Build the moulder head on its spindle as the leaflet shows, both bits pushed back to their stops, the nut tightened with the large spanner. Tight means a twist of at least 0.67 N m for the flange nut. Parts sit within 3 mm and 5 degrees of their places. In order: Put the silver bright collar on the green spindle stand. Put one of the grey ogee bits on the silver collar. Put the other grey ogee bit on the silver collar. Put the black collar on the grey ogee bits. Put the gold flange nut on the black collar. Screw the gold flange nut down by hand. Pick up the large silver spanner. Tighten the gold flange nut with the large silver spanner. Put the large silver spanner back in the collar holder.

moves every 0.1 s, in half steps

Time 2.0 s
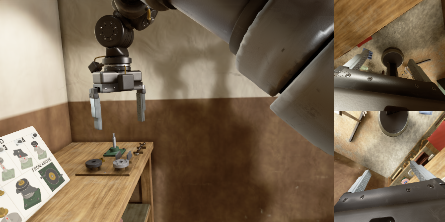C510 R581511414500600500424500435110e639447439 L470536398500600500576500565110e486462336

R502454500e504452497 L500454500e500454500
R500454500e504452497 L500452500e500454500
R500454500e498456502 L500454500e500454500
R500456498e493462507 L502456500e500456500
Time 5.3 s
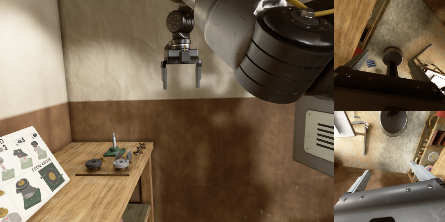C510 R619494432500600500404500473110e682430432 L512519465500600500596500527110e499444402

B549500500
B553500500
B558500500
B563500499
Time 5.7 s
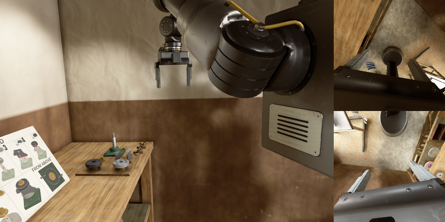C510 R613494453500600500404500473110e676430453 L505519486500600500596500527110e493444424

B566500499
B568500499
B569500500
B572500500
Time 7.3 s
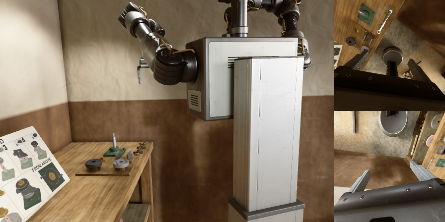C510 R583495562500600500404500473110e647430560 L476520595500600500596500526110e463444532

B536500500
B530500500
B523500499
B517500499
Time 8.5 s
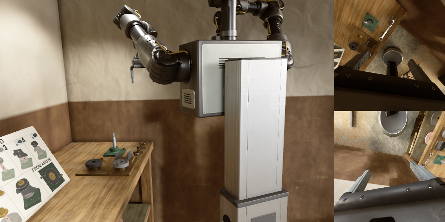C510 R573495578500600500406500467110e636430581 L464520604500600500595500533110e455444541

L497500496 B500500540
Re501496494 B500500546
B500500552
L498498498 B500500556
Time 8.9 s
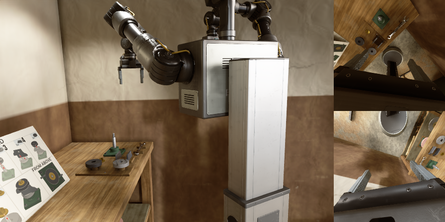C510 R560495578500600500411500455110e622429589 L448520589500600500589500545110e448444525

B500500561
B500500566
L500500498 B500500571
B500500573
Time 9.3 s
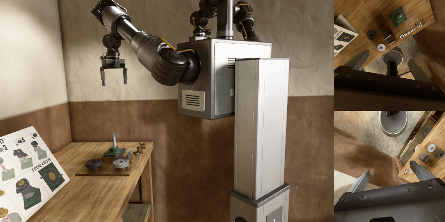C510 R544495576500600500420500441110e600429598 L432519568500600500580500559110e442444502

Re503494493 B500500577
B500500579
R500500498 B500500583
L500500498 B500500583
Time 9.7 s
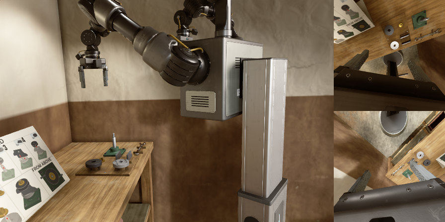C510 R520495567500600500438500422110e572429602 L414519530500600500562500578110e440444473

B500500585
B500500587
B500500588
B500500587
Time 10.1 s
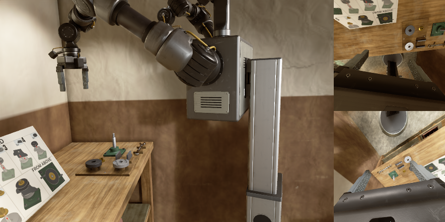C510 R499495553500600500460500409110e541429601 L406520490500600500541500591110e446444441

B500500587
B500500585
B500500584
B500500582
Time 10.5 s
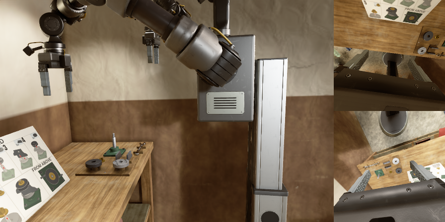C510 R483495534500600500484500401110e512429591 L409520450500600500516500599110e460444413

B500500580
B500500577
B500500574
B500500569
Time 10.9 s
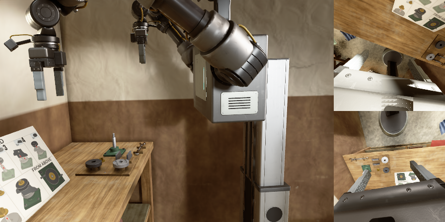C510 R474495516500600500505500400110e488429576 L418520419500600500495500600110e479444391

B500500565
L501498504 B500500562
B500500556
R500498502 B500500550
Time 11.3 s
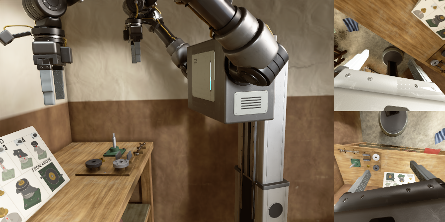C510 R469495497500600500525500403110e472429561 L435519390500600500475500597110e497444377

L500500502 B500500546
B500500540
B500500533
Re492506499 B500500528
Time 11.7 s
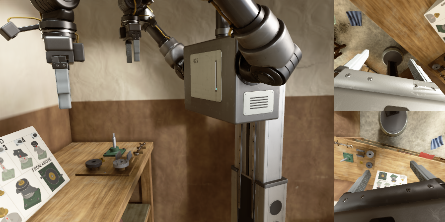C510 R468494485500600500537500407110e463429549 L447520375500600500463500593110e510444369

R501500504 L498500502 B500500521
B500500515
L499500504 B500500508
R500500502 L499498504
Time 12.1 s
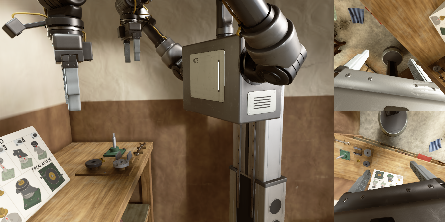C510 R467494481500600500541500409110e459429544 L452520369500600500459500591110e515444367

hold
hold
hold
hold
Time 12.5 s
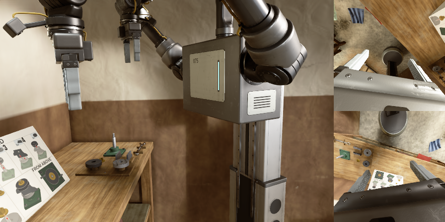C510 R468494481500600500542500409110e459429544 L452519370500600500459500591110e515444367

R495520509500508500488e498504514
R489542522500518500500e494510529
R480570540500532500500e497512545
R474590551500542500500e492520552
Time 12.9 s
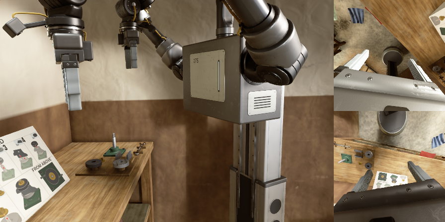C510 R466500484500600500533500406098e458431549 L452519370500600500459500591110e515444367

R473602557500546500500e475538548
R472604555498546500500e460554543
R472602553498544500500e456562539
R472602553500544500500e457566535
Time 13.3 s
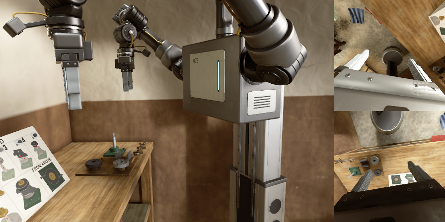C510 R459525497500600500497500400098e451441558 L452519370500600500459500591110e515444367

R472602553500544500500e461570533
R472602553500546500500e463574534
R472600555500546500500e467576538
R472600555500546502500e472580539
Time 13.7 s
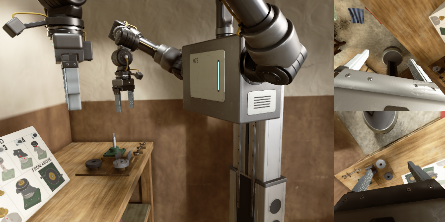C510 R453546508501600500464500407098e443457565 L452519370500600500459500591110e515444367

R472602555500544502500e478582540
R472602553500544500500e486582541
R472600553500546500500e493584544
R472602555500546502500e498592549
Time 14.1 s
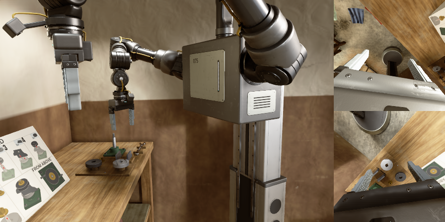C510 R447568519501600500436501423098e440474574 L452520370500600500459500591110e515444367

R472602555500544502500
R472602555500544502500
R470602553500546502500e515580544
R472598551500544502500e519576542
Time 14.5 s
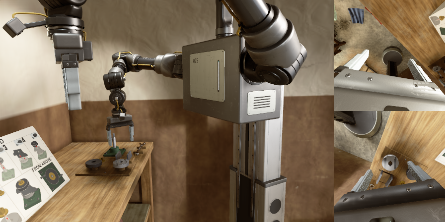C510 R442590531501600500414501449098e441492584 L452519370500600500459500591110e515444367

R476580542500536502500
R482556529498524502500
R490528516498514502500
hold
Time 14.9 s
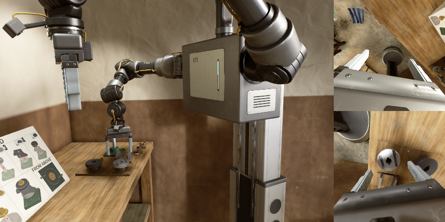C510 R438603538500600500406500466098e444501589 L451519370500600500459500591110e515444367

R500498498500500500500
hold
R500500498
hold
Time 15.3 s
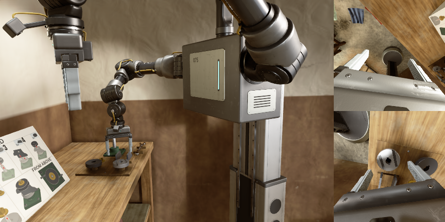C510 R438602537500600500406500466098e444501589 L452519370500600500459500591110e515444367

hold
R502508498
R503520495
R505534495
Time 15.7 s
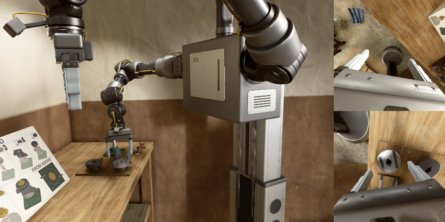C510 R438605537500600500406500466098e444502588 L452519370500600500459500591110e515444367

R503544495
R501544496
R502540498
R502528500
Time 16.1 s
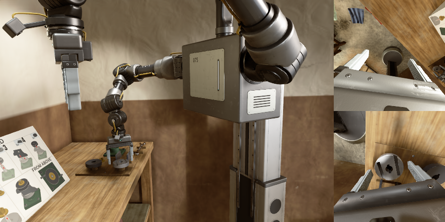C510 R439614536500600500406500466098e442507585 L451519370500600500459500591110e515444367

R502518500
R500508500
hold
hold
R500500500500500500477
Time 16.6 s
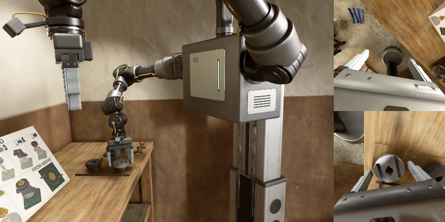C510 R439616536500600500406500466098e442509585 L452519370500600500459500591110e515444367

hold
hold
hold
hold
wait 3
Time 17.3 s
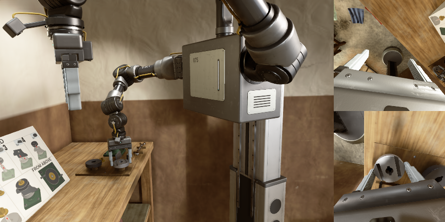C510 R439616536500600500406500466080e442509584 L452519370500600500459500591110e515444367

R500480500
R500458502500502500500
R497438509498512500500
R495428521500526500500
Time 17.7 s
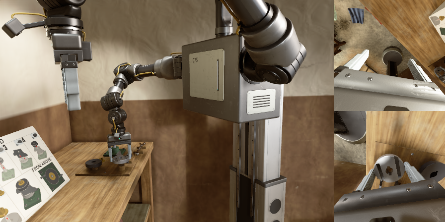C510 R438609537500600500405500470080e444505588 L451520370500600500459500591110e515444367

R488440540500560500500
R481458560500592500500
R475472575500608500500
R474474579500612500500
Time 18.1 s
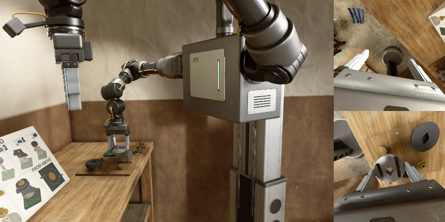C510 R435600548500600499404500527080e453501599 L452519370500600500459500591110e515444367

R474476579502614502500
R475476575502612502500
R477474574500612500500
R478474576500610500500
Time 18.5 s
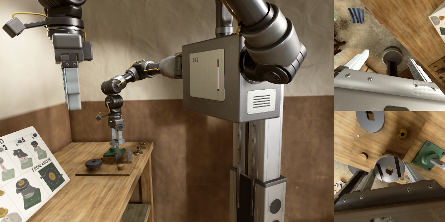C510 R429595565500600499455501589080e463501608 L451519370500600500459500591110e515444367

R476476577502610500500
R474476577502612500500
R476474577500612500500
R476474577500612502500
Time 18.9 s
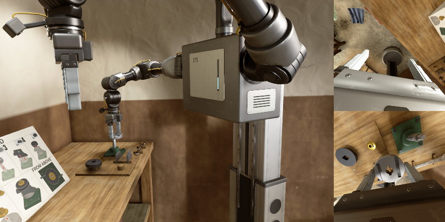C510 R424591581500600499534501594080e470501613 L451519370500600500459500591110e515444367

R477478574502610502500
R477482572502612500500
R478490568502612500500
R479496562500608500500
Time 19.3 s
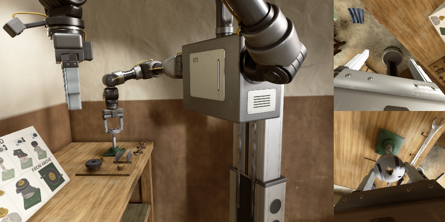C510 R419588597500600500592500540080e473501615 L452519370500600500459500591110e515444367

R483498549500590500500
R489498536502564500500
R497498517502534500500
hold
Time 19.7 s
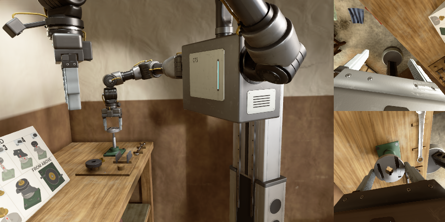C510 R416589605500600500600500491080e472501615 L451519370500600500459500591110e515444367

R500494498
hold
hold
hold
hold
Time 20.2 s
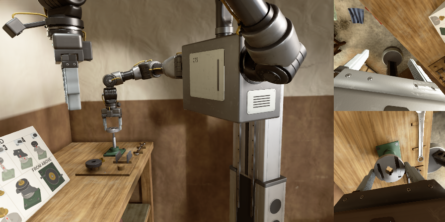C510 R416589605500600500600500491080e472501614 L451519370500600500459500591110e515444367

R504494497
R503492495
hold
hold
hold
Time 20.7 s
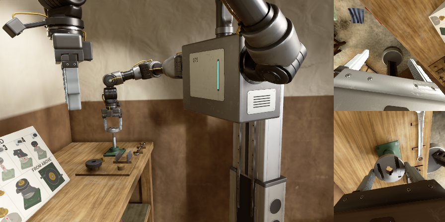C510 R416589605500600500600500491080e472501615 L451519370500600500459500591110e515444367

R502504500
R502514500500500502500
R502530500
R502538500
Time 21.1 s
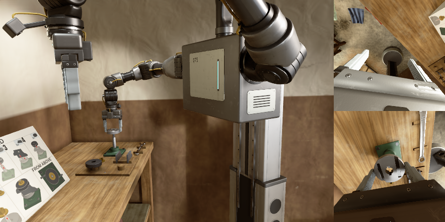C510 R416593605500600500600500491080e472502614 L451519370500600500459500591110e515444367

R502536500
R502528500
R502524500
R502524498
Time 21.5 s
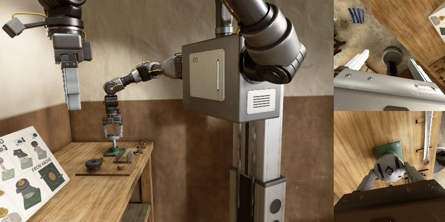C510 R416601605500600500600500491080e470503613 L451519370500600500459500591110e515444367

R502528498
R502534498
R502536498
R502534498
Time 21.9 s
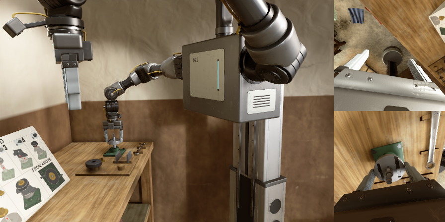C510 R416608605500600500600500491080e468505611 L451519370500600500459500591110e515444367

R502530498
R502524498
R502514498
R502506498
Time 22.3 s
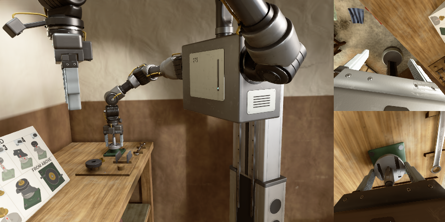C510 R416615605500600500600500491080e466508610 L451519370500600500459500591110e515444367

hold
hold
hold
R500496500
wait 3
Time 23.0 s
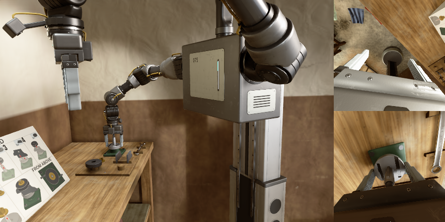C510 R416615605500600500600500491080e465508610 L451519370500600500459500591110e515444367

hold
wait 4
R502498500500500500514
hold
hold
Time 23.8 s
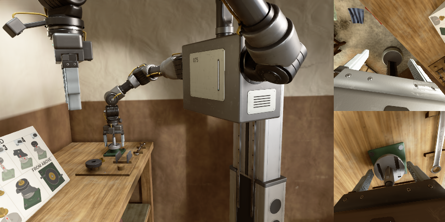C510 R416614605500600500600500491094e465508610 L452519370500600500459500591110e515444367

R500500500
R500492498
R500478498
R503460493500492500460
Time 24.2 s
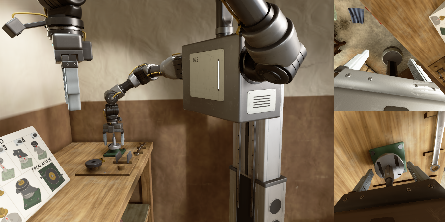C510 R416611605500600500600500491094e466507610 L451520370500600500459500591110e515444367

R510450486500478500460
R518454475500452500460
R527472467500420500460
R532488460500398500465
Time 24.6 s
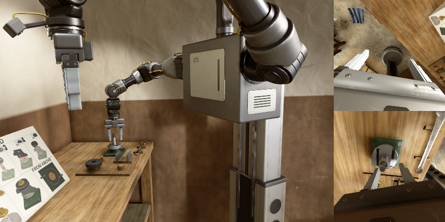C510 R420603599499600500594501535054e471504614 L452519370500600500459500591110e515444367

R533496454500390498500
R535496454500390498500
R535496452500390500500
R537496454500390500500
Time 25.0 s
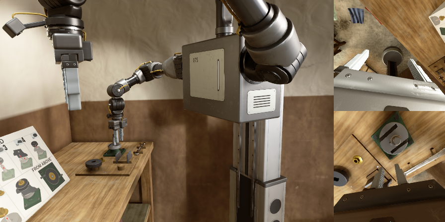C510 R428603589500600500540500591030e474503615 L451519370500600500459500591110e515444367

R537496454500390498500
R535496454500392498500
R535498452498390498500
R535498454498392500500
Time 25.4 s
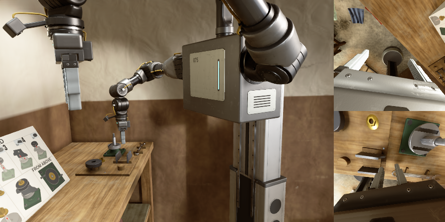C510 R435602580500600500463500593030e474503616 L452519370500600500459500591110e515444367

R535496454500390500500
R535496454500390500500
R535496452500390500500
R532496459500402500500
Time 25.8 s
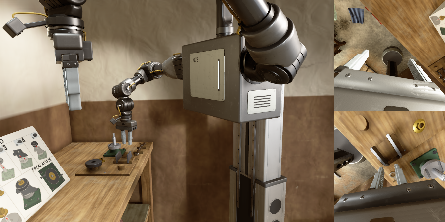C510 R443601570499600500408499538030e473504615 L452519370500600500459500591110e515444367

R525498468500424498500
R515498479500452498500
hold
R502500498
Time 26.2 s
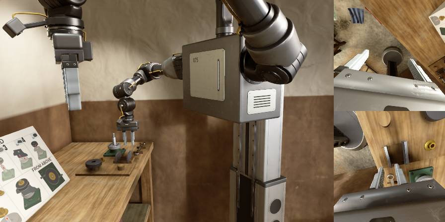C510 R445601566500600500401500510030e471505614 L452519370500600500459500591110e515444367

R500500500500500500500
hold
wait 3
R500500502
hold
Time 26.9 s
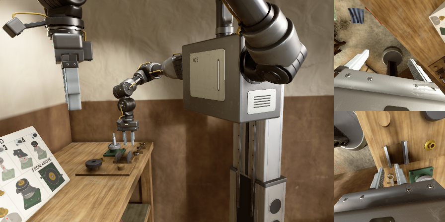C510 R445601567500600500400500510030e471505614 L452519370500600500459500591110e515444367

hold
R500500500
hold
R500502500
R500512500
R500524500
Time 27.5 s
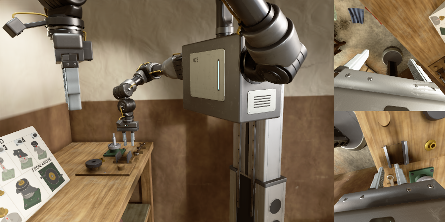C510 R445603567500600500400500510030e471505614 L452519370500600500459500591110e515444367

R502538502
R500550502
R500550500498498500500
R500542500
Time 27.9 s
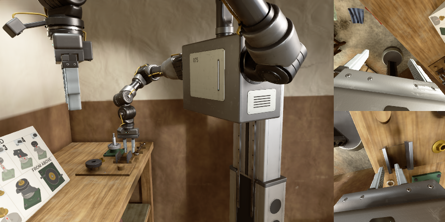C510 R445613567500600500400500509030e469508612 L452519370500600500459500591110e515444367

R500530500
R502520500
R502510500
hold
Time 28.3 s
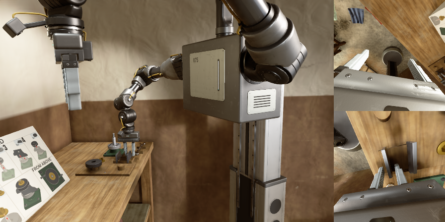C510 R445617567500600500400500509030e467510611 L452519370500600500459500591110e515444367

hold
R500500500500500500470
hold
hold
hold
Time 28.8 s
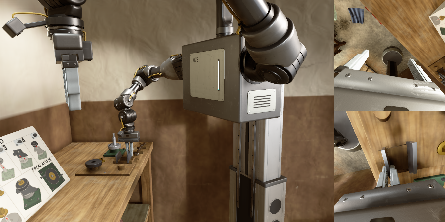C510 R445617567500600500400500509007e467510611 L452519370500600500459500591110e515444367

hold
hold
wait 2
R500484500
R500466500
